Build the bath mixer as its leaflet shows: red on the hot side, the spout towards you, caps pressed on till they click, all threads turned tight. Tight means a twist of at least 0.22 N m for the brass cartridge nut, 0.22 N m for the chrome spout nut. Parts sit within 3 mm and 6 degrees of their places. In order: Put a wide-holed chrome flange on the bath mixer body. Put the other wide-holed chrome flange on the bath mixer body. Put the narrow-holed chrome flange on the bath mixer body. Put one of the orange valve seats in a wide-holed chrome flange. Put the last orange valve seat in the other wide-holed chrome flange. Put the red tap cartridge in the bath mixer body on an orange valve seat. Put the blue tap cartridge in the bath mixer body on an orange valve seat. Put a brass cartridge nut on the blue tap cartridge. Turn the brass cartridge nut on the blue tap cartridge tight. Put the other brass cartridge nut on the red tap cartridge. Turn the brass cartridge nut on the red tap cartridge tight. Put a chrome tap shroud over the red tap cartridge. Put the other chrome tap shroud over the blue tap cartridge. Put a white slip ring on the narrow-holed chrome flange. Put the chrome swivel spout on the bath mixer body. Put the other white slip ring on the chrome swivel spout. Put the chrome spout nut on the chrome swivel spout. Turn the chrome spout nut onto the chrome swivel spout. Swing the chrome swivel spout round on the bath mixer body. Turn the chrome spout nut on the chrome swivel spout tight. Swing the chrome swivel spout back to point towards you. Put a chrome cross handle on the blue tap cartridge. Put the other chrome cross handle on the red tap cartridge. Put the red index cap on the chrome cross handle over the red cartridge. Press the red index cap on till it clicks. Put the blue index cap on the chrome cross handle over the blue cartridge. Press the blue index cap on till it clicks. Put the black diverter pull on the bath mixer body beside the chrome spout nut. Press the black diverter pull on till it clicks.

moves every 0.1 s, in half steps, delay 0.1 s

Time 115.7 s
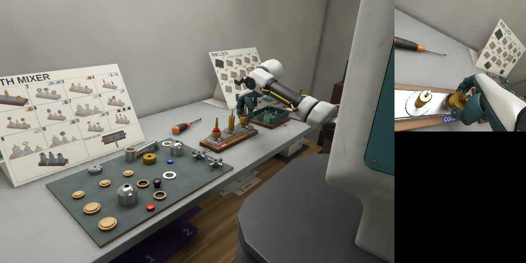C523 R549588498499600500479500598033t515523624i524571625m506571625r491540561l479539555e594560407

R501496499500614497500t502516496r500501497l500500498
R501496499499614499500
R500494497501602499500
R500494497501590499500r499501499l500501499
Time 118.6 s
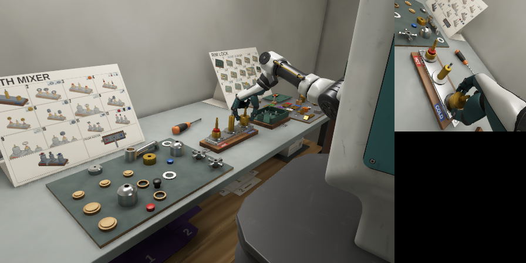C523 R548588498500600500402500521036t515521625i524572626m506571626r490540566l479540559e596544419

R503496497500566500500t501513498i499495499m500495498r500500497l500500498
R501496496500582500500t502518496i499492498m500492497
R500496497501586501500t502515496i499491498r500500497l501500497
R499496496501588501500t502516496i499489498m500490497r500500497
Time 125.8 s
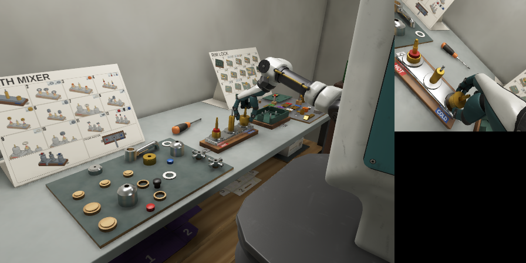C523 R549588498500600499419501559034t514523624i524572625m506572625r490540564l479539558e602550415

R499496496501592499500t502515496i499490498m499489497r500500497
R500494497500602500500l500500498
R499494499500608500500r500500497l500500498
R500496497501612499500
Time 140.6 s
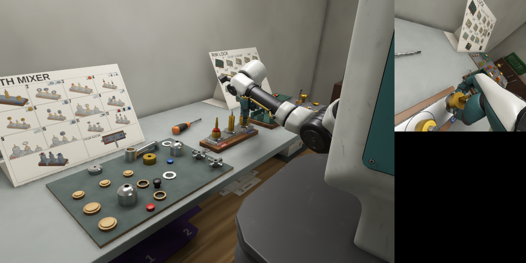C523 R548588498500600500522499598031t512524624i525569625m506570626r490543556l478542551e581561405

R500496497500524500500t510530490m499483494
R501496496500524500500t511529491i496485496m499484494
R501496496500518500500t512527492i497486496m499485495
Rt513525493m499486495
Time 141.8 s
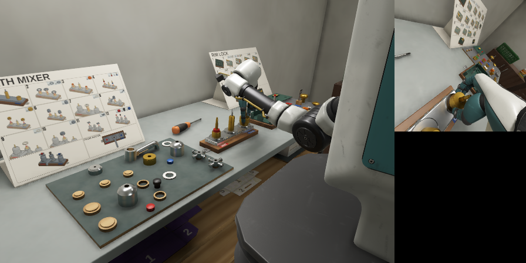C523 R548588498500600501537500593032t513523624i525569626m507571626r490543556l478542551e576560406

R501496496500526500500t512524493
R501496496500526500500
R501496496499518499500
Rt514524493m498486495
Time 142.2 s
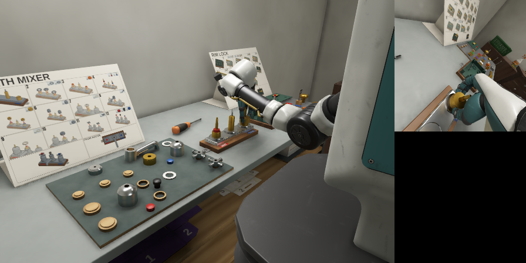C523 R548588498500600501551500586032t513523624i525569626m507571626r490543556l478542551e572559406

Rt509523493
Rt505524493i497487496m499485495
Rt504525492m499484494
Rt504526492i497486496
hold
Rt504526491m500484494
Rt503520494i498490497m500488496
Rt501507499i499496499m500496499
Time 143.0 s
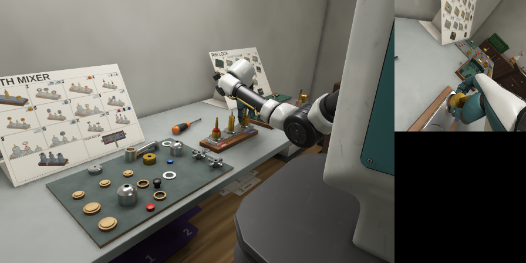C523 R548588499500600500553500585030t519524624i524568626m506571626r490543556l478542551e571558407

R504496493500502500500t500499500i500501500m499501500
Rt500497500i500503500m499503500
Rt500495500i499504500m499504500
Rt498495500i499505500m500504500r500498504l500499504
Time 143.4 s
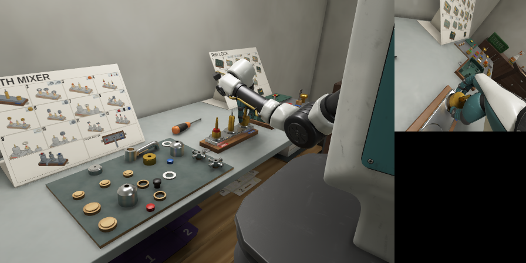C523 R548588498500600500554500584036t519522624i525572626m505574626r490543556l478542551e571558407

Rt497497500i499504499m501501499l500499503
Rt497499500i499502499r500498507l501498506
Ri500499500r500500504l500500503
Rr500500504l500500503
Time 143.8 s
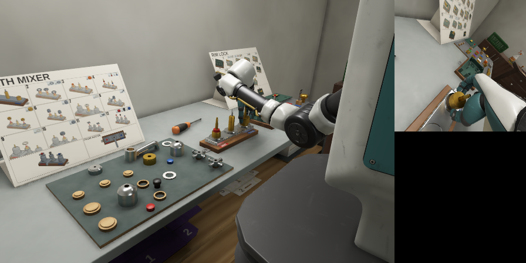C523 R548588498500600500554500584043t516518624i524576625m506576625r490541561l478540556e571558407

Rt499501500l500500502
Rr500500502
Rr500500502
R500492497l501500501
R500472497r500499501
R500446497
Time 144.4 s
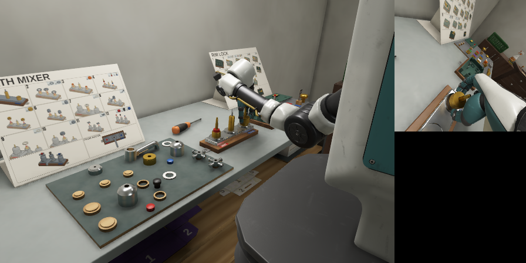C523 R548588498500600500554500584041t515519624i524575626m506575625r490541565l478540558e571558407

R497418494l500499501
R490402490500498500500t500496500i500504500m500503500
R482424482500484500500
R472458475500470500500t500497500
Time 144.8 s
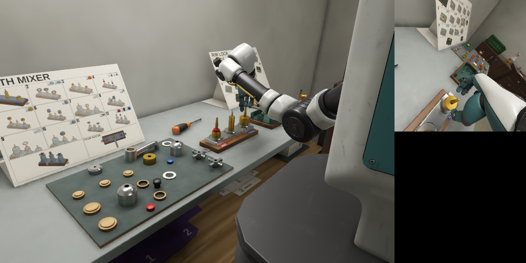C523 R547573497500600500553500585042t515518624i524575626m506576625r490540566l479539560e570555410

R463484469500464500500
R460490466500462500500
R457494463500460500500
R457494463500460500500
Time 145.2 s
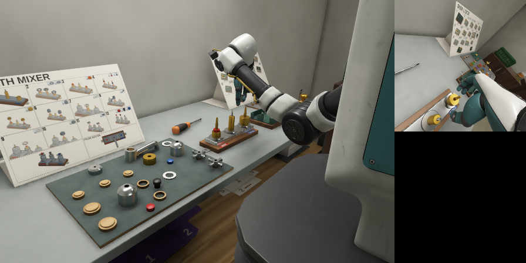C523 R540568492500600500531500595048t515516624i524578626m506578625r490540566l479539560e570557407

R456496465500462500500
R456494465500462500500
R456496465499462501500
R457496463499462501500
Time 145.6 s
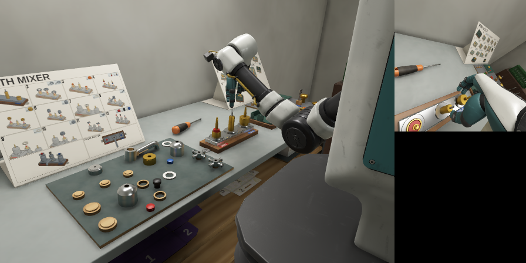C523 R531568485501600500503500600048t515516624i524579626m506578625r490540566l479539560e569561403

R457498463500462500500
R457498463500462500500
R456498465500460500500
R456498465500460500500
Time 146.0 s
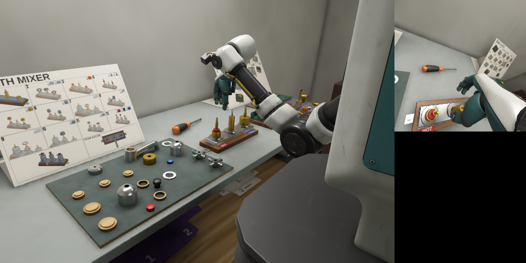C523 R522568477501600500475500597048t515516624i524579626m506578625r490540566l479539560e567563400

R457500463499462501500
R457500463499462501500
R456502462501462501500
R456504465501462501500
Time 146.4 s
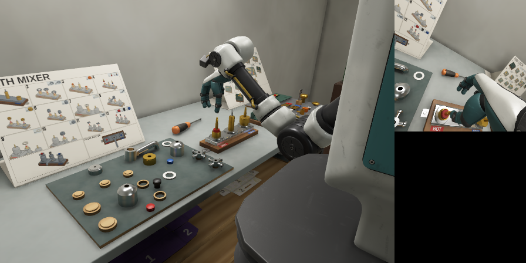C523 R512569470500600500448500586048t515516624i524579626m506578625r490540566l479539560e564564397

R456508465500460500500
R457508466500462500500
R457510463500462500500
R457510463499462501500
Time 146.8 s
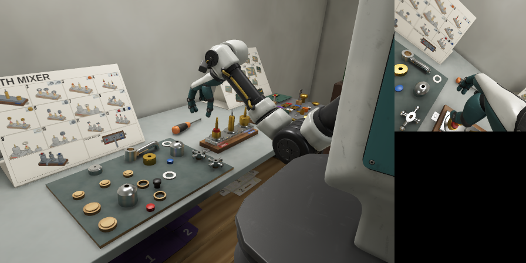C523 R503571463500600500426500567048t515516624i524579626m506578625r490540566l479539560e561565394

R457512463499462501500
R457514463500462500500
R457516463500460500500
R457516463500460500500
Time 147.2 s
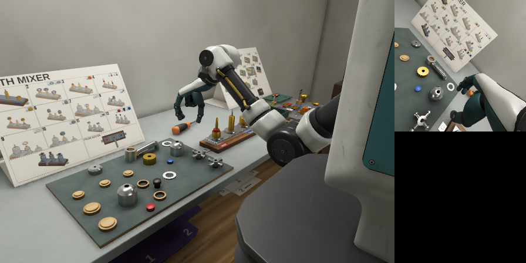C523 R494574456500600500410500544048t515516624i524579626m506578625r490540566l479539560e556565392

R456514465500462500500
R456514465500462500500
R457516463500462500500
R457516463499462501500
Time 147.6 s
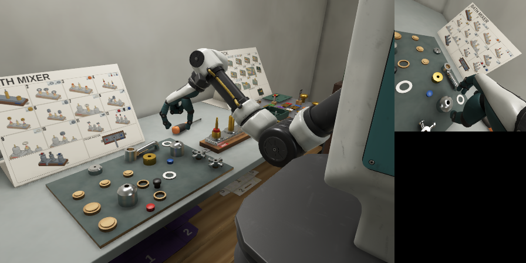C523 R485578449501600500401501517048t515516624i524579626m506578625r490540566l479539560e551563390

R456514465500462503500
R457514463501462501500
R460514466500462500500
R463512469500462500500
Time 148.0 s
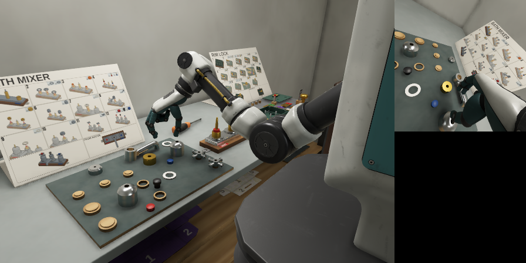C523 R475582442500600500401500488048t515516624i524579626m506578625r490540566l479539560e545560389

R469510475500464500500
R474510477500468500500
R477512477500478500500
R477516477500488500500
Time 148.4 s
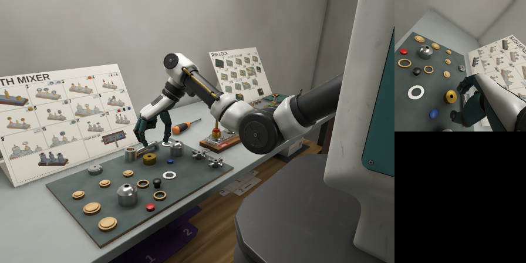C523 R468585437500600500407500462048t515516624i524579626m506578625r490540566l479539560e539554390

R483518483
R491516492501498501500
R500510497
hold
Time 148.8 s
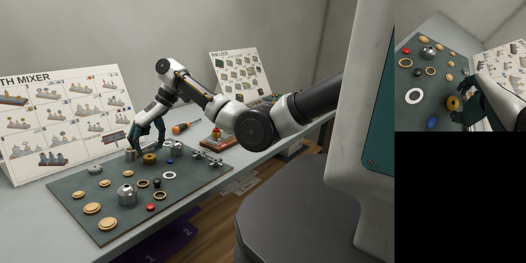C523 R465590434500600500410500457048t515516624i524579626m506578625r490540566l479539560e536553388

hold
hold
hold
R499510499
R500524500
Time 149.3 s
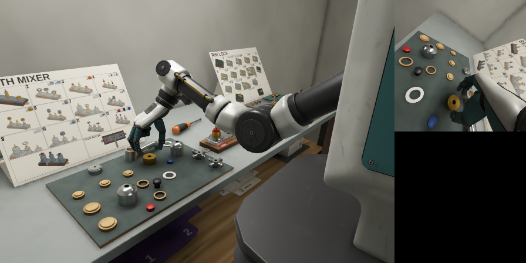C523 R465590434500600500410500457048t515516624i524579626m506578625r490540566l479539560e537553388

R500530500
R500528500
R500524497
R500516497500500500500
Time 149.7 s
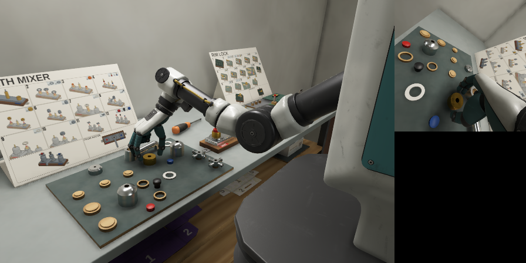C523 R465596434500600500410500457048t515516624i524579626m506578625r490540566l479539560e537554388

hold
R500500497
hold
Rt500506500i500494500m500495500
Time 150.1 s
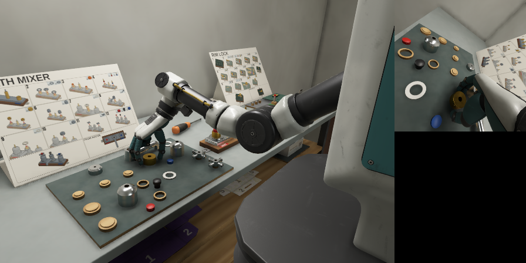C523 R465599434500600500410500457048t515516624i524579626m506578625r490540566l479539560e537554388

hold
Ri500494500m500495500
Rt500504500i500494500m500495500
Rt500504500i500494500m500495500
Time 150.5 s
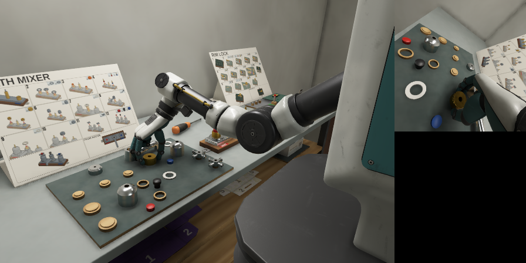C523 R465599434500600500410500457038t515521624i524573626m506574625r490540566l479539560e537554388

Rt500499500i500499500m500495500
Rt500504499i499497499m500499499
Rt501511498i499494499m500497499r500500498l500501498
Rt501518496i499492498m500495498r500500497l501500497
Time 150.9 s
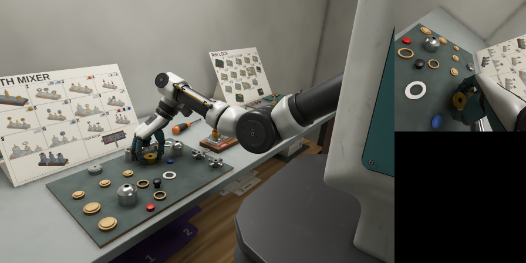C523 R465599434500600500410500457035t515520625i524571626m506570625r490540566l479539560e537554388

Rl501501497
R500482497i499491498m500493498r500500497l501501497
R500460497r500500497
R513440507t502516497l500500498
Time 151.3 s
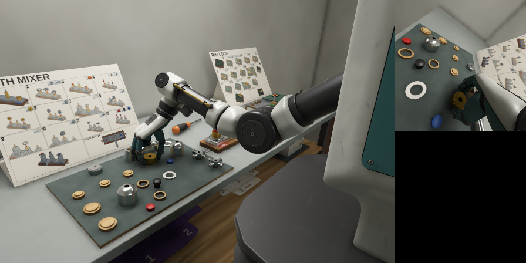C523 R465598434500600500410500457033t515522624i524570626m506570625r490540563l479540556e537554388

R537428520500502500500i498490498r500500497l500500498
R561428535500504500500t502518496m500492498l500500498
R576438545r500501497l500501498
R581446549499504499500l500501498
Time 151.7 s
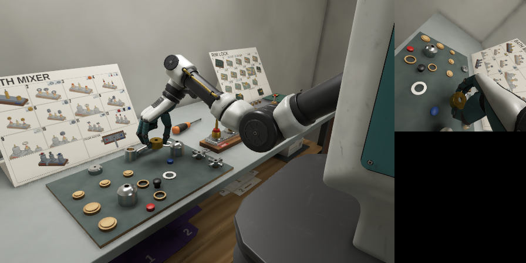C523 R472585439500600500409500458033t515522624i524570626m506570625r490540559l479540554e541555392

R582450551499504499500
R584452549500504500500r499501499l500501499
R584454549500504500500
R585454551500504500500
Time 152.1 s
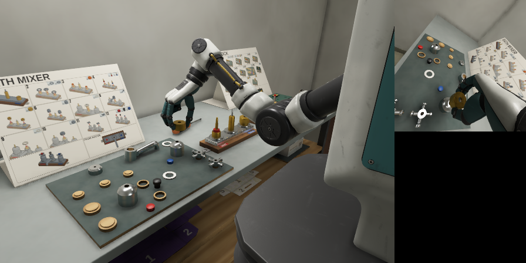C523 R489575450500600500408500461033t515522624i524570626m506570625r490541557l478541552e553555402

R585454551500504500500t501518496r500501499l500500499
R579456548
R575458544499504499500
R564468538
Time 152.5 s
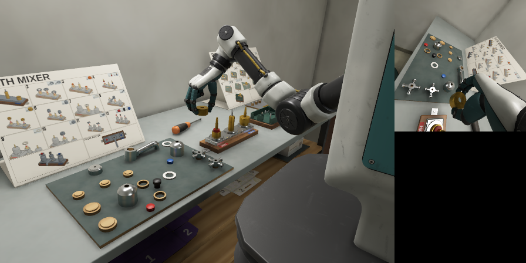C523 R507566461500600500407500463033t515522624i524570626m506570625r490542556l478542551e568551413

R551482528500502500500
R534496520
R516510507
R504512499
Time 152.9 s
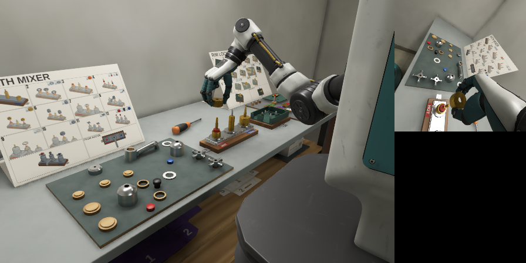C523 R518563468500600500406500465033t515522624i524570626m506570625r490542556l478542551e577547418

hold
hold
R500496497
hold
hold
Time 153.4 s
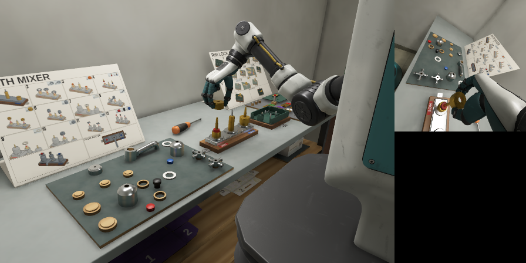C523 R519565468500600500406500465033t515522624i524570626m506570625r490542556l478542551e578547417

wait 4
R499512496
R499530496
R499534496
R500526497
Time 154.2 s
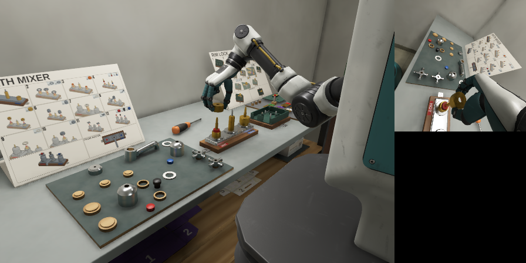C523 R518568468500600500406500465033t515522624i524570626m506570625r490542556l478542551e578549417

R500518497
R500514497
R499514496
R499518496
